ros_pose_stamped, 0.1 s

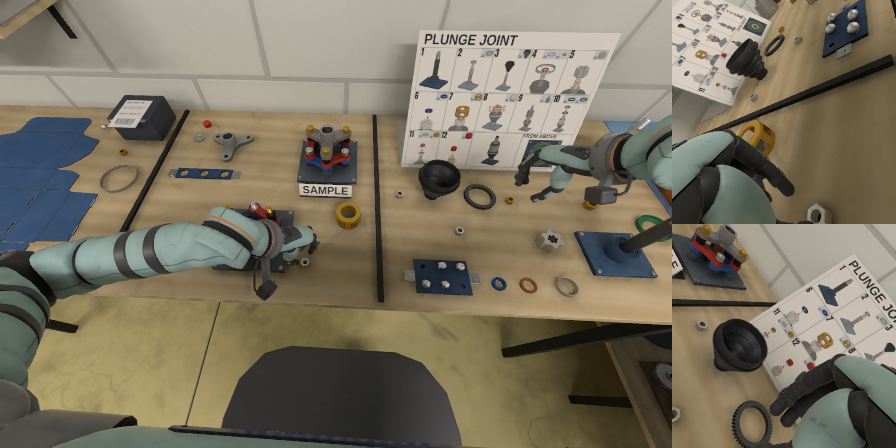R 459 -322 163, 0 0 -100, 94 34 0, 25, tips 13 21 105, 18 58 106, 4 58 105. L 361 87 42, 0 0 -100, -69 72 0, 14, tips 13 -20 104, 13 -57 105, 5 -37 61. Base. Camera 137 4 543, 52 4 -86, 6 -100 -1
right_pose: {position: {x: 0.4594, y: -0.3225, z: 0.1632}, orientation: {x: -0.575, y: -0.818, z: 0.000, w: 0.000}}
right_gripper: {position: 0.0248}
right_thumb: {thumb_x: 0.0126, thumb_y: 0.0206, thumb_z: 0.1048}
right_index: {index_x: 0.0176, index_y: 0.0580, index_z: 0.1057}
right_middle: {middle_x: 0.0039, middle_y: 0.0579, middle_z: 0.1052}
left_pose: {position: {x: 0.3605, y: 0.0868, z: 0.0425}, orientation: {x: -0.372, y: 0.928, z: 0.001, w: 0.001}}
left_gripper: {position: 0.0144}
left_thumb: {thumb_x: 0.0128, thumb_y: -0.0197, thumb_z: 0.1040}
left_index: {index_x: 0.0132, index_y: -0.0568, index_z: 0.1046}
left_middle: {middle_x: 0.0051, middle_y: -0.0365, middle_z: 0.0615}
base: {forward: 0.0000, left: 0.0000, turn_left: 0.000}

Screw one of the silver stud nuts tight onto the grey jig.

right_pose: {position: {x: 0.4595, y: -0.3226, z: 0.1631}, orientation: {x: -0.575, y: -0.818, z: 0.000, w: 0.000}}
right_gripper: {position: 0.0255}
right_thumb: {thumb_x: 0.0127, thumb_y: 0.0204, thumb_z: 0.1051}
right_index: {index_x: 0.0177, index_y: 0.0582, index_z: 0.1059}
right_middle: {middle_x: 0.0040, middle_y: 0.0580, middle_z: 0.1051}
left_pose: {position: {x: 0.3598, y: 0.0875, z: 0.0363}, orientation: {x: -0.368, y: 0.930, z: 0.001, w: -0.001}}
left_gripper: {position: 0.0118}
left_thumb: {thumb_x: 0.0127, thumb_y: -0.0202, thumb_z: 0.1037}
left_index: {index_x: 0.0132, index_y: -0.0563, index_z: 0.1053}
left_middle: {middle_x: 0.0051, middle_y: -0.0365, middle_z: 0.0614}
base: {forward: 0.0000, left: 0.0001, turn_left: 0.000}
